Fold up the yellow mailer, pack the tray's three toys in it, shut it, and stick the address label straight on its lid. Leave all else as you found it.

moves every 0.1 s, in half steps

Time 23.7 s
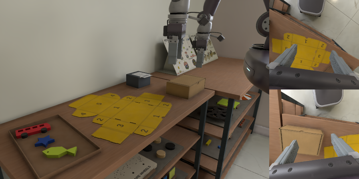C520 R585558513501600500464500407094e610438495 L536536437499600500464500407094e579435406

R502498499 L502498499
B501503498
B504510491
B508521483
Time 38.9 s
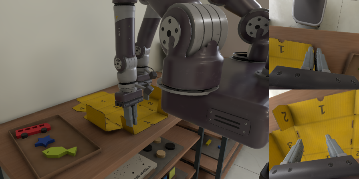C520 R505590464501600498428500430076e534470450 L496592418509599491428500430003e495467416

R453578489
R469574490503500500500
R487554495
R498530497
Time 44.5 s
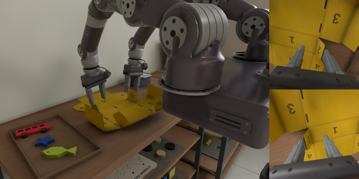C520 R495587495489599490428485432039e538482468 L457586462511599511428515433040e481483417

R470496468488500511500 L534496527511500487500
R467504464488500511493 L535506529511500487493
R466516463489500513500 L538518529511500487500
R467528464489500513500 L538530529511500487500
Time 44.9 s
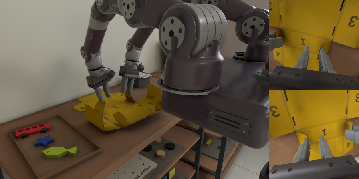C520 R488589488481596482430474434029e537484467 L464588469519596518430526434030e483484418

R475544471488500511500 L532546521511500487500
R483552480490500510500 L523552515509500489500
R496536491 L510536503507500493500
R508510501 L497512492503500498500
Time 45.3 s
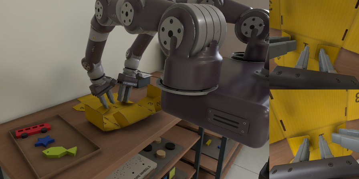C520 R485597485476594477431467435029e535492468 L467597472525594523431534436030e482493419

R519482513503500498500 L486484480496500505500
R529466523510500490500 L474464474491500511500
R534464534517500483500 L462462468484500519500
R537472542523500477510 L454466464477500523500
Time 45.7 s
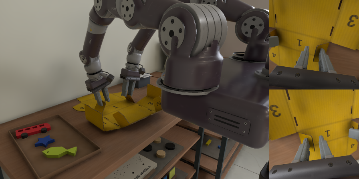C520 R491591492484598485429478433032e537487468 L461591466516598515429522433030e481487418

R541488547523500474500 L461460459476500525500
R536504548521500475506 L479452456479500525503
R509512550517500483500 L526466464484500516503
R479514547510500490482 L571486479493500507513
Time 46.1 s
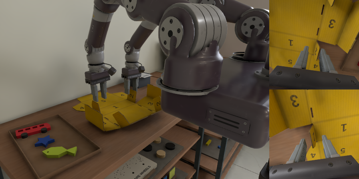C520 R495592502498600498427498432043e536488469 L461583459503600503427504432046e485477417

R475510527 L593500485
R485504506503500498482 L595508489497500502519
R491500491 L583530492
R492498489503500500489 L569554497498502501511
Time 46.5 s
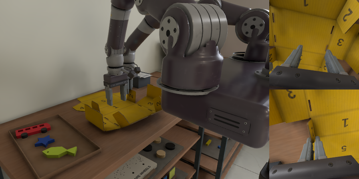C520 R491593504500600500427500432002e534494468 L480588458501600501427501431076e496473421

R494498492500500500500 L556574502
L542578507498500501500
L524562503
R500498497 L510538500
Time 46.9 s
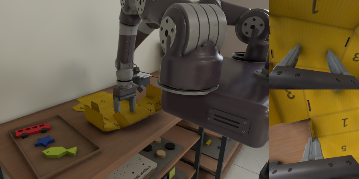C520 R490593504500600500427500432002e534495468 L487603459500600500427500432076e500484427

L502516499
L500510497
hold
hold
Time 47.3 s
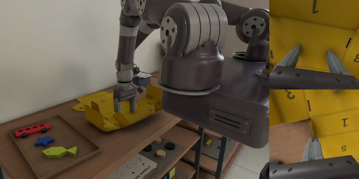C520 R490593504500600500427500432002e533495468 L487603459500600500427500432076e500485427

R507490490498498501506 L500516497
R513482481 L500520497
R527478469
R535484460496498498506
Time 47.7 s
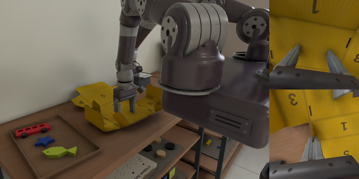C520 R494590500498600502427500431003e534488467 L487603459500600500427500432076e500486427

R542496453
R547508449
R550520447e501474492 Le500518503
R552530446
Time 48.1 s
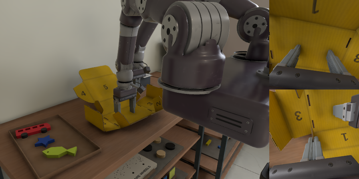C520 R502589491497600502428499431003e536479464 L487603459500600500427500432076e500486427

R548532451
R543532454495500493500
R538534460
R532536470
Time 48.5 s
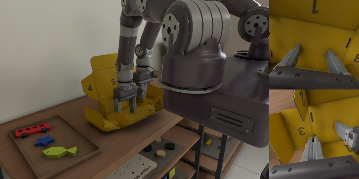C520 R509592484498600502428500431003e537476462 L487603459500600501427500432076e500486427

R520528483
hold
hold
hold
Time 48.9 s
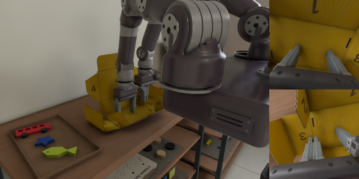C520 R511594481499600501428500430003e537476462 L487603459500600501427500432076e500486427

hold
R500510503497500500490 L501480494499500498488
L500440490499500498462
L498410487
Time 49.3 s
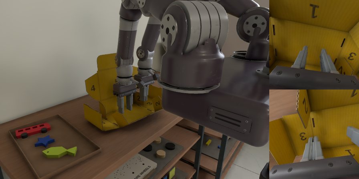C520 R511594482499600501428500430002e537476462 L487597458500600500427500432037e500481425

L499406471500500500475
L495418452
L491434435499500498488
L486456419
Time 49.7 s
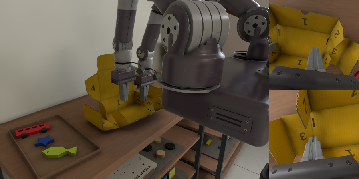C520 R511594482499600501428500430002e537476462 L486579447501600501427501432000e500463417

L482478410
L483500407
L486510414
L492508447
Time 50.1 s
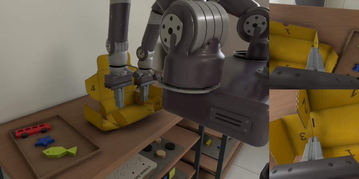C520 R511595482499600501428500430002e537476462 L483580429501600501427501432000e496457409

hold
L500500497498500501500
hold
hold
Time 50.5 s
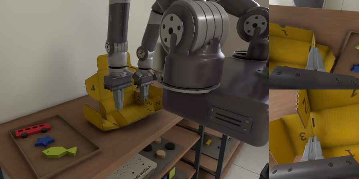C520 R511595482499600501428500430002e537476462 L483580428500600500427501432000e495457408

R503510498 L498510501
R505512494 L495520503
R507514493 L484518516
R510516493 L474510529
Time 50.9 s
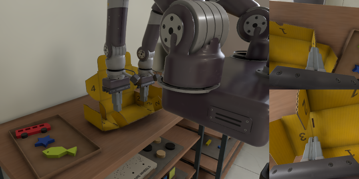C520 R511595482498600502428500430002e537476461 L480583430500600500427500432000e493460410

L470508534
L472512533
L481510521
R507512495
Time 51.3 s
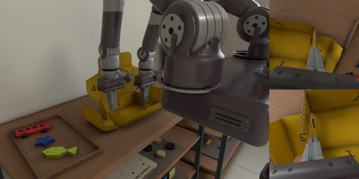C520 R511595481498600502428500430002e537476461 L475584436501600500427500432000e491464412

L500504500
hold
L500504500
R507512495 L489510513
